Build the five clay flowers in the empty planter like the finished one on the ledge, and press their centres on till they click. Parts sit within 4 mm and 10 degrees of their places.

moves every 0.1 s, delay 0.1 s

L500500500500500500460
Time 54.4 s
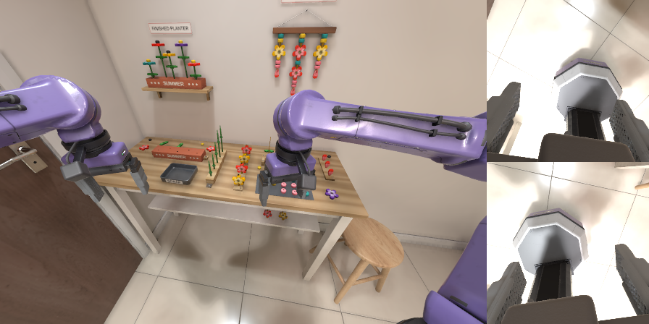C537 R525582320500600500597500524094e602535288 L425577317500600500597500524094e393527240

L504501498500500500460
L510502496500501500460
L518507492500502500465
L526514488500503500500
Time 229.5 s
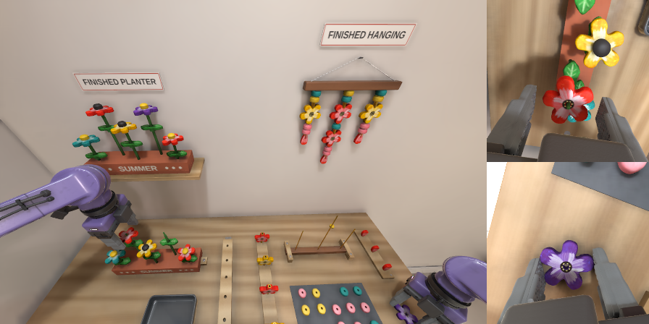C537 R618659279481597487445500583051e620579206 L413617312499600502503502400064e373560238

R499481501e501478503 L499484499500499500500
R494467504499500501500 L494481496500496499500
R486456508499500503500 L486482493499491499500
R475448514498500504500 L476487490499485498500
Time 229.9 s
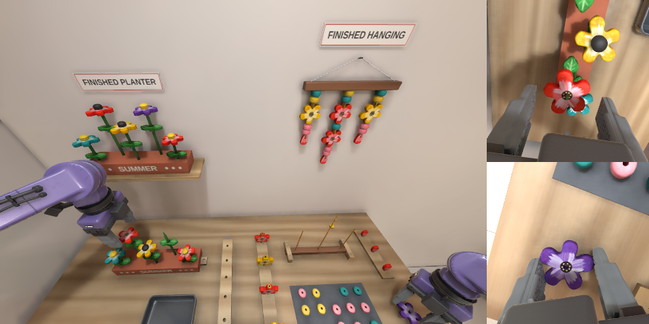C537 R617653279481597487445500583051e620574207 L412612311499600502505502400064e372559237

R465446519498500504500 L466493488499480498474
R455448524497501504500 L459498489499477498500
R448452527497503504500 L455502491499476498500
R443458529497504504500 L454505497499475498500
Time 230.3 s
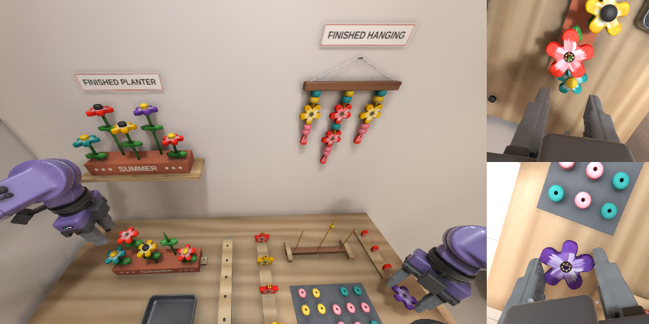C537 R606636285477596485445500584051e621566210 L402610308501600501527501404038e371561231

R441462530497505503500 L454508502499475498500
R440466530498506500500 L456512509500475499500
R438469530499506497500 L458516515500475499500
R437472528501506495500 L461519520501475499500
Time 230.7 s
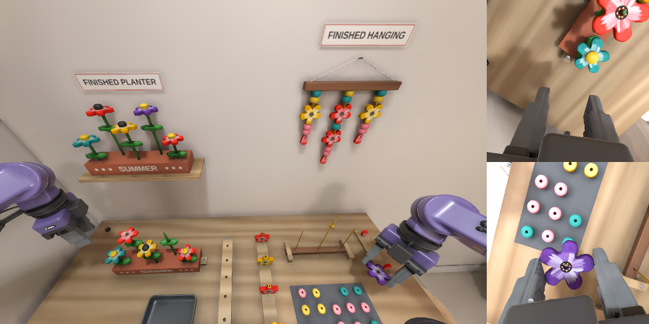C537 R588624295475596484450502586051e626561222 L387613308503600501552499415038e369563226

R435474527501505495500 L464521524502475499500
R434476525501506495500e513521578 L467523527502475499500e503502517
R433477523501506494500e508537592 L470524530503474499500e503504520
R431479520502506494500e497547603 L473526532503475499500
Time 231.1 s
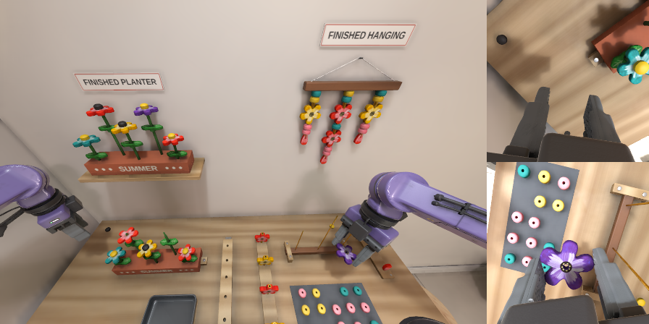C537 R567615303481597486455505589051e631562242 L376619316504600503574499432038e370564230

R431480518502506493500e481548610 L474526533503475500500
R430481513503506492500 L476528532503475500500
R429482509503506491500 L477529532503475500500
R427484504504506491500 L479531532504474499500
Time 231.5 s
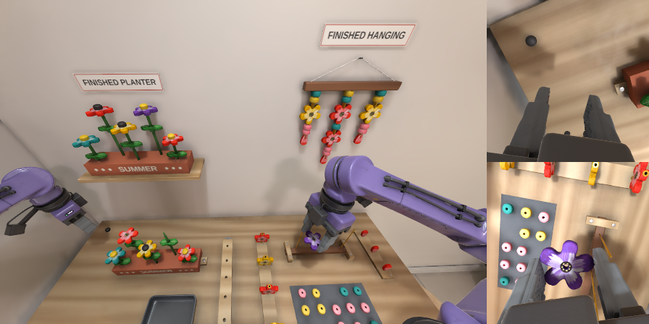C537 R545609308489599488461506592051e627577276 L367628325503600506590500456038e371565238

R427485500504506491500 L480533531504475499500
R427487495504506492500 L482535529504475499500
R427489492503506493500e427468554 L484536526504475500500
R427492489503506495500e427466542 L487536522504477500500
